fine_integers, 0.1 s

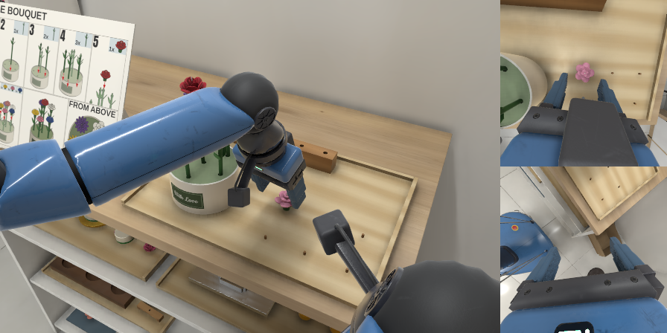R 332 -196 985, 44 19 -88, 84 -42 34, 94. L 564 14 908, 38 -4 -92, -12 -99 0, 59. Base. Camera 90 -211 1375, 67 40 -62, 51 -86 -1
33171,-19623,98451,24591,16400,7478,9400,56414,1430,90794,30554,-1787,6118,5921,0,0,0

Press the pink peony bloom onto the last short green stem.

33147,-19617,98460,24589,16399,7480,9400,56414,1512,90779,30554,-1755,6128,5921,5,-3,1
